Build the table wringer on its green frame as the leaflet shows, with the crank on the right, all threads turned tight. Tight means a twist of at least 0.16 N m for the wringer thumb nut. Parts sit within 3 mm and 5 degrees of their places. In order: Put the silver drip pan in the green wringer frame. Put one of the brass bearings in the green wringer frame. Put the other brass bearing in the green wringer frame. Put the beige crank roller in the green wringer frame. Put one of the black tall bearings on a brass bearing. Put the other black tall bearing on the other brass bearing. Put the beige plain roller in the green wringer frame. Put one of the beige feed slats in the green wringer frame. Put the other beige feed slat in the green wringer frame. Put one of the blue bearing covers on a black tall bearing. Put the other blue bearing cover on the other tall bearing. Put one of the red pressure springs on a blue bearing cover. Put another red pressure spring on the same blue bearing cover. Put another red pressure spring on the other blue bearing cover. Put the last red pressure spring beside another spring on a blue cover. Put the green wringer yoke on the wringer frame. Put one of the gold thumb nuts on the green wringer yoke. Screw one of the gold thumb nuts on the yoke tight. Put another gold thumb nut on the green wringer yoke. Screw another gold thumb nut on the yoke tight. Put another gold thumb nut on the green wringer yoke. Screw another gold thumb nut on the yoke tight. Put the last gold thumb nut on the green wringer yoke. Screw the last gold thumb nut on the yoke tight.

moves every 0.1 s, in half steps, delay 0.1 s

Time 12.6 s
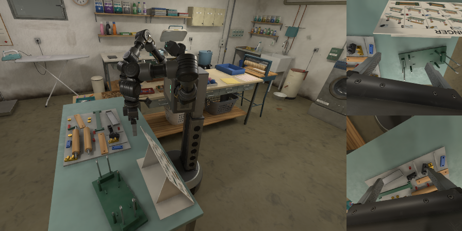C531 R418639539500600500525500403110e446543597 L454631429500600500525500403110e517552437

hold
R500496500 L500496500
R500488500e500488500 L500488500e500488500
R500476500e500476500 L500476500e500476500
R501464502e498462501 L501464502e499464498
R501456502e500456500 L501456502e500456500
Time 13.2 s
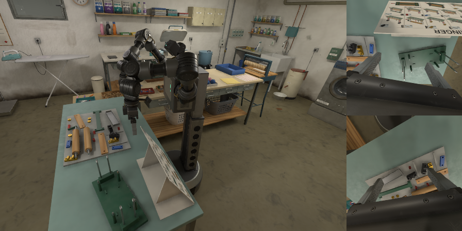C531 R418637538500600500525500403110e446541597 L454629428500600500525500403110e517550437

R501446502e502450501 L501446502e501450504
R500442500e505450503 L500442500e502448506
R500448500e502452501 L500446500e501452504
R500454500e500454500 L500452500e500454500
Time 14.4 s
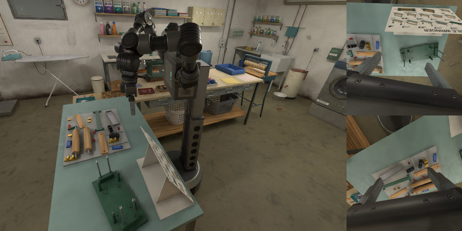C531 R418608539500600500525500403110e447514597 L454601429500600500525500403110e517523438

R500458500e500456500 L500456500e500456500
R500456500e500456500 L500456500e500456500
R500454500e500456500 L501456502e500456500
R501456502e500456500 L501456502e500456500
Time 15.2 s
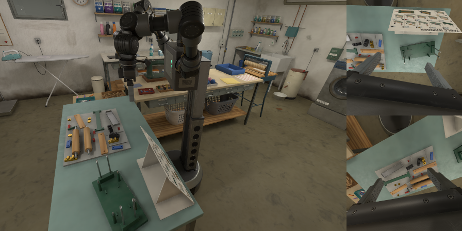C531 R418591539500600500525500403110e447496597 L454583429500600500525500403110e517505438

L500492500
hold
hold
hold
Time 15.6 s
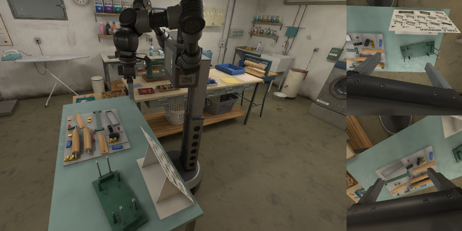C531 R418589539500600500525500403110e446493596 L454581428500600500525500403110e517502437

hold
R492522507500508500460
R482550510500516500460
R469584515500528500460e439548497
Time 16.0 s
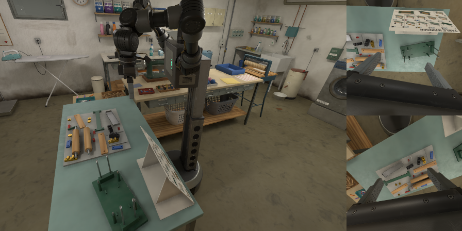C531 R417592539500600500522500402110e445493596 L455581429500600500525500403110e517502437

R460606518500534500463e422566498
R454620522500538500500e407586503
R454622522500540500500e411592503
R455622524500542500500e411604508
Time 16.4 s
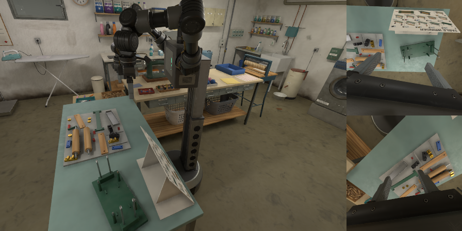C531 R410612543500600500499500400066e431506596 L454581428500600500525500403110e517502437

R457622523500540500500e423606506
R457622523501540502500e429614513
R456624521499540502500e436622515
R454624522499540502500e444624517
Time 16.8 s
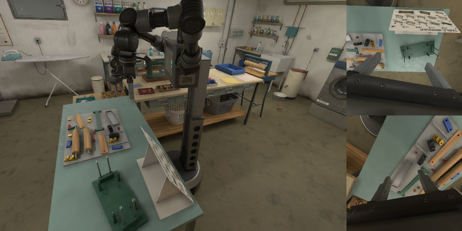C531 R401637547500600500471501404066e415527597 L455581429500600500525500403110e517502437

R454622522500540500500e455626518
R455624524500542500500e465626517
R454624522501542502500e474628516
R454622522499540502500e487622512
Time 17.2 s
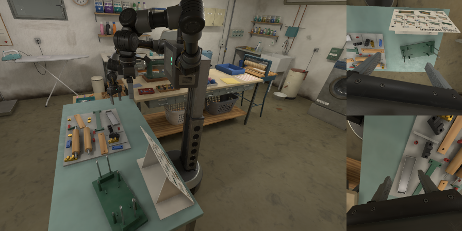C531 R393658551501600500449501414066e406552600 L454581429500600500525500403110e517502437

R456622521499540502500e495618506
R456618521499540502500
R458610519501536502500
R465586515501528502500e519590492
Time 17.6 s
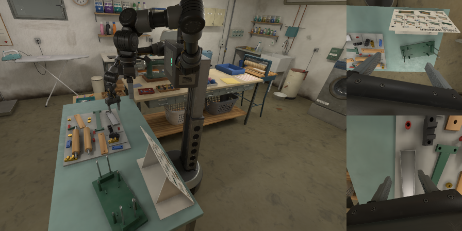C531 R384685556501600500425501433066e404575601 L454581429500600500525500403110e517502437

R476558509498520501500
R488530503
R494510500499504502500
hold
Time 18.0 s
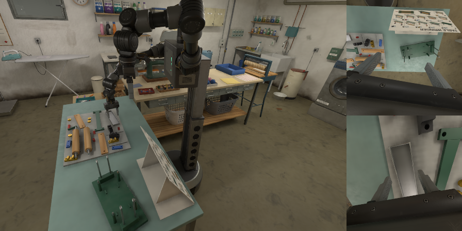C531 R380696558501600500418501443066e407589600 L454581428500600500525500403110e517502437

hold
hold
R500500500
R501502502
R496516507500502500500
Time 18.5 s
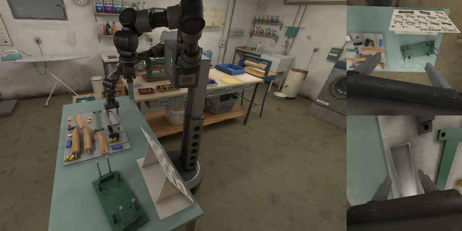C531 R380696558500600500418500443066e407589600 L454581428500600500525500403110e517502437

R491532513500504500500
R489548514500504500500
R491554511
R496548507500502500500
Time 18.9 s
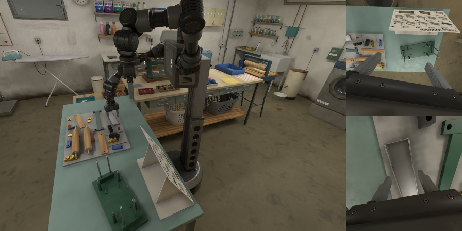C531 R378703560500600500417500445066e409594599 L454581429500600500525500403110e517502437

R499534502
R500518500
hold
hold
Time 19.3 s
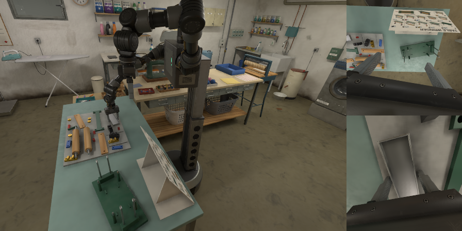C531 R378709561500600500416500445066e413601596 L454581428500600500525500403110e517502437

R500500500500500500476
R500500500
hold
hold
hold
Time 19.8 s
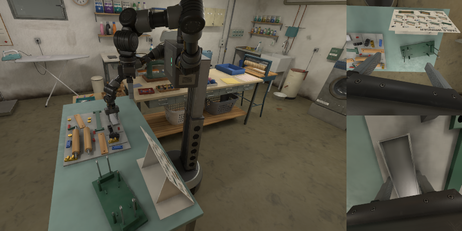C531 R378709561500600500416500445056e413601596 L454581429500600500525500403110e517502437

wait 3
R502476499
R506448498500502500500
R512412492500516500500
R527390486500530500500
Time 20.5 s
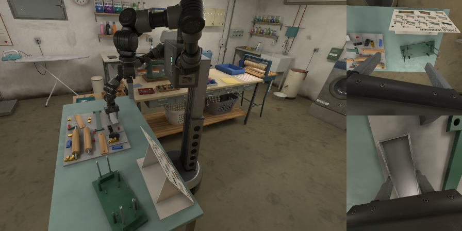C531 R378705560500600500416500445056e410597598 L454581428500600500525500403110e517502437

R537378478500542500500
R544376472500548500500
R548378471501550498500
R548378471501550498500
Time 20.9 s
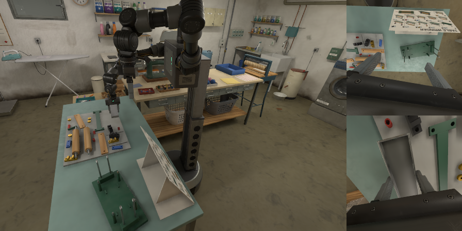C531 R384683556499600499405499468056e404581606 L454581429500600500525500403110e517502437

R547376469501552498500e496422499 Le500502500
R547378469500550500500e501404489
R546384472500548500500e508402483
R545390474502546499500e513400481
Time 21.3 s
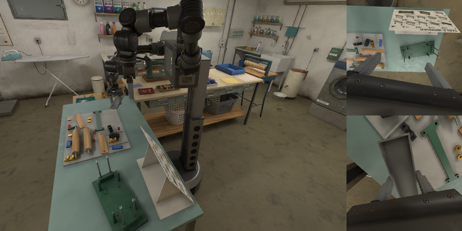C531 R392662551500600499400500498056e402566606 L454581429500600500525500403110e517502437

R536414481501536498500e515424481
R523438487501526498500
R513470494
hold
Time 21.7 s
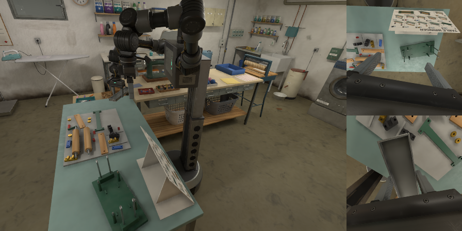C531 R401642546500600500404500527056e405551604 L455581428500600500525500403110e517502437

hold
hold
hold
B500500502
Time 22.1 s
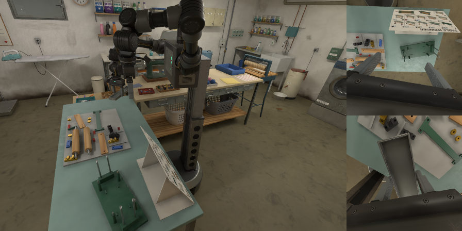C531 R401641546500600500404501529056e405550604 L454581429500600500525500403110e517502437

B500500507
B500500515
B500500524
R501498498 L504500499 B501500532
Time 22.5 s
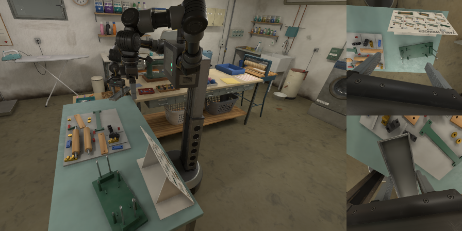C531 R402641543501600499403501526056e404550601 L458581427500600500528500404110e519502437

B501500539
B501500546
R502498499 L503500497 B500500553
R502498499 B501500560
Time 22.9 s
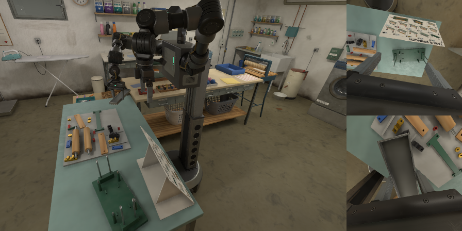C531 R405641530501600500401501516056e402550588 L473581420500600500537500407110e534502437

B501500566
B501500571
R502498499 B501500575
L502500501 B501500580
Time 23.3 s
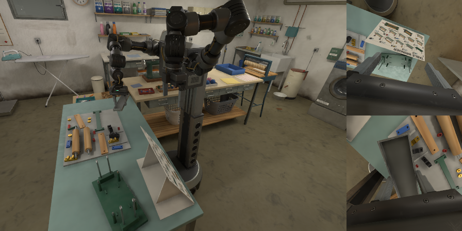C531 R415641508501600500400501498056e401550564 L502581413500600500554500416110e559502440

B501500583
B501500584
L503498503 B501500585
R501498502 B501500588
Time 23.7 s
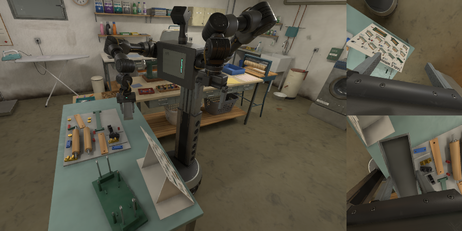C531 R436641480501600500404501472056e406550534 L545581412500600500574500433110e589502451

B501500587
B501500586
B501500585
B501500582
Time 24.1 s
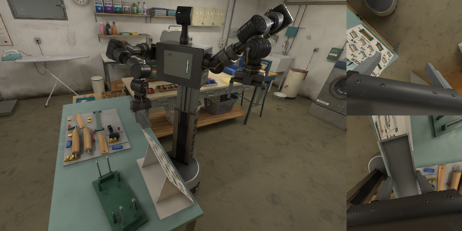C531 R462641460501600500414501448056e420550505 L585581421500600500589500454110e617502471

B501500581
B501500577
B501500572
B501500566
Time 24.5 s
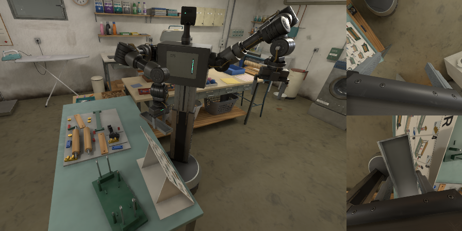C531 R489640448500600500428501430056e438550482 L617581438500600500597500475110e638502494

B501500561
R496498501 B501500555
L496498499 B501500548
B501500540
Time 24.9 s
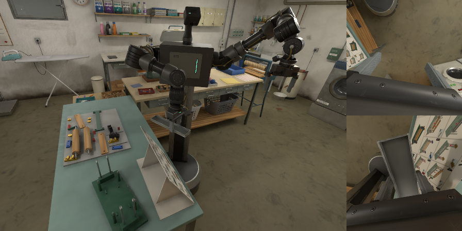C531 R510640443500600500441500419056e456550467 L639581456500600500600500492110e650502515

B500500533
B500500525
R496498501 B500500517
R494498502 L496500499 B500500509
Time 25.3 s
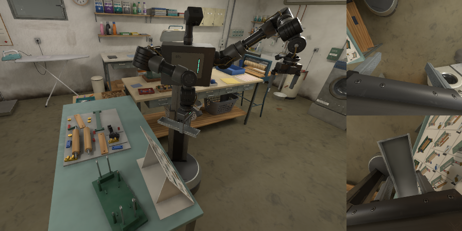C531 R522640442500600500449500414056e466550461 L649581466500600500600500501110e655502528

B503500501
B511500492
B523500483
B534499475
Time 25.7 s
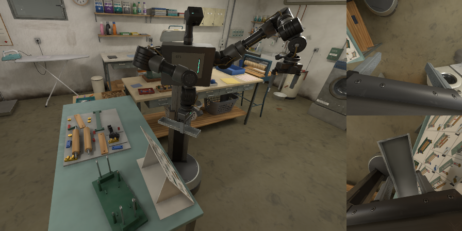C531 R521640441500600500448500414056e467550458 L648581464500600500600500501110e655502527

L497504484 B544499468
R497506488 B553498463
R496502495 B560498459
B563498456
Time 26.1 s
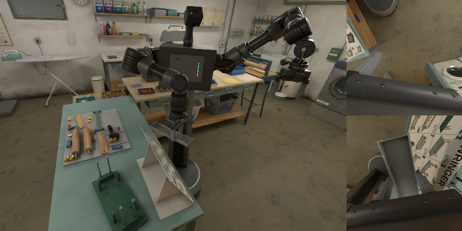C531 R508640422500600500440500420056e457550446 L636581432500600500600500491110e651502498

B566497454
B567497453
L496498501 B565497455
B561498458
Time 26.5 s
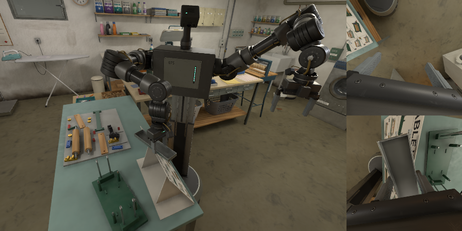C531 R487640398501600500430500428056e439550430 L615581391500600500598500478110e638502455

R499498502 B555498462
B546498468
L503496510 B536499474
B525499483
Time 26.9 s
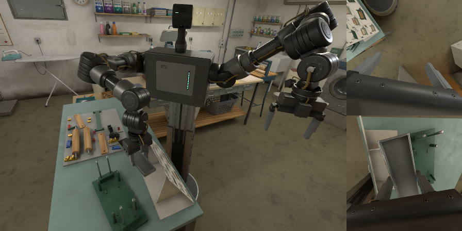C531 R467641381501600501423501436056e423550417 L594582359500600501595500467110e623502420

R507494508 L508494512 B514500491
R506494507
L507498508
hold
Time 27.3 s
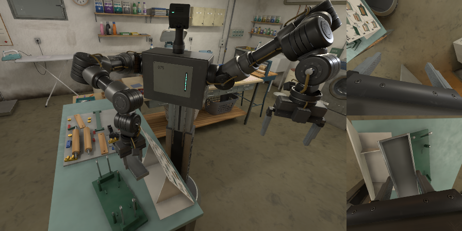C531 R463641377501600500422501438056e418550414 L589581353500600500594500465110e618502410

hold
hold
hold
L500500500
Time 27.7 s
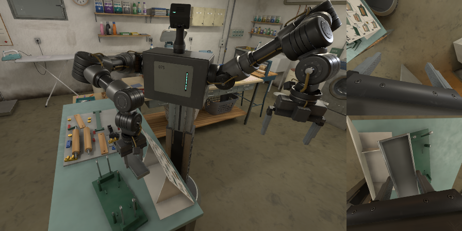C531 R463640378501600500422501438056e418550414 L590581354500600500594500465110e619502410

hold
hold
R502520499
R501544498
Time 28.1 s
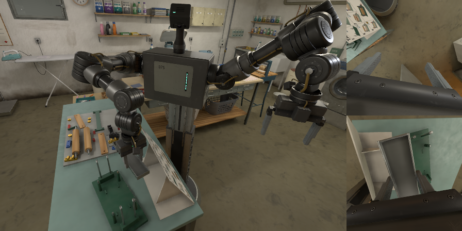C531 R463640378501600500422500438056e418550414 L590581354500600500594500465110e619502410

R503572495
R504582493500502500500 L498500499
R505574494
R505552496
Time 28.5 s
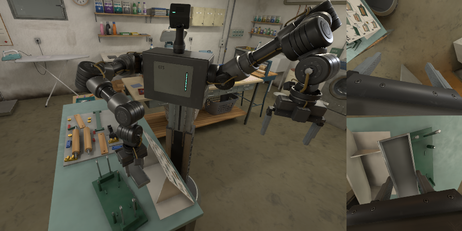C531 R464655377501600500421501438056e420559412 L590581354500600500594500465110e619502410

R502524499
hold
hold
hold
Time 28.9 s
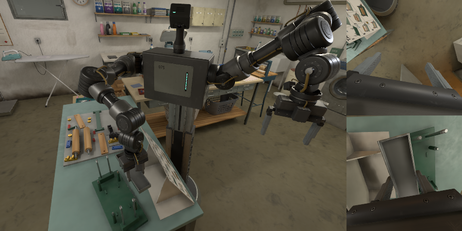C531 R464660376501600500421501439056e421564411 L590581354500600500594500465110e619502410

R500500500
R489500497
R466498491
R437498485
R419498480
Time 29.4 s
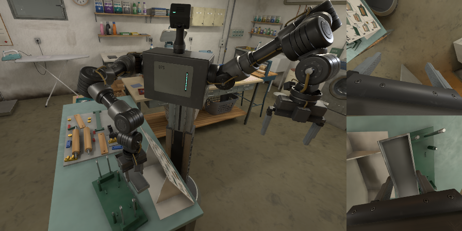C531 R463660376501600500421501438056e420564412 L590581354500600500594500465110e619502410

R417500481
R428502482501500502500
R448516488
R472534492
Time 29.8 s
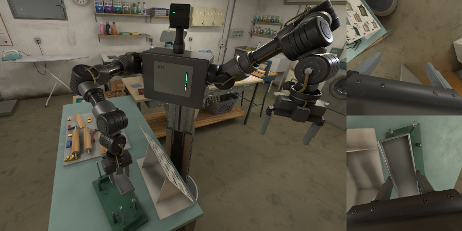C531 R446660372501600500421501438056e412563415 L589581354500600500594500465110e619502410

R491554498
R498566499
R498570501
R498572501
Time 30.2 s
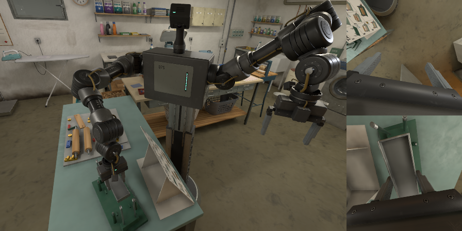C531 R443669371500600501421500438056e412570414 L590581354500600500594500465110e619502410

R501572502
R502572501
R501572502
R500570500
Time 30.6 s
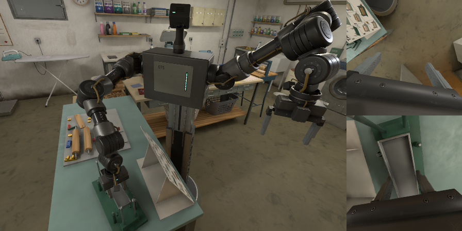C531 R443684371500600501421500438056e416581414 L590581354500600500594500465110e619502410

R500572500
R501572502
R501562502
R500546500
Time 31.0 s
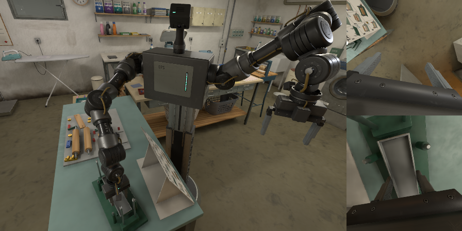C531 R443699371500600501421501438056e421592415 L590581354500600500594500465110e619502410

R500530500
R501522502
R499514502
hold
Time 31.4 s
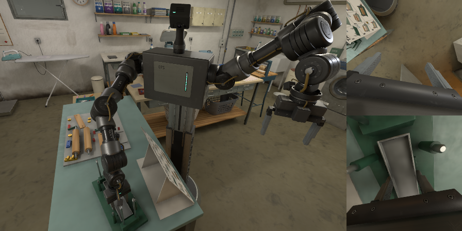C531 R443706371500600500421500438056e425598416 L590581354500600500594500465110e619502410

R500500500
hold
hold
R500500500500500500510
R500500500500500500508
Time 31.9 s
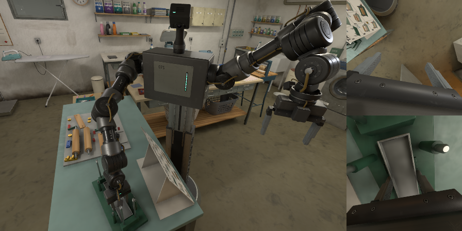C531 R443707371500600500421500438056e426599416 L590581354500600500594500465110e619502410

hold
hold
R499500502
hold
hold
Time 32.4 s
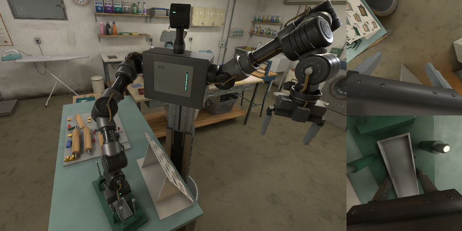C531 R443707371500600500421500438064e426599416 L590581354500600500594500465110e619502410

hold
R500472500
R499442502500502500514
R495406510500508500500
R490392528498518499500
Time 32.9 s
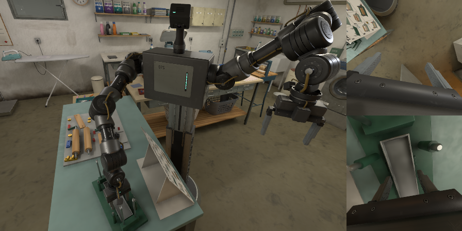C531 R443704371500600500421500439064e422594415 L590581354500600500594500465110e619502410

R480390552496540499500e397418520
R472400575495562497500e391432534
R467406587495574497500
R466408589495578497500
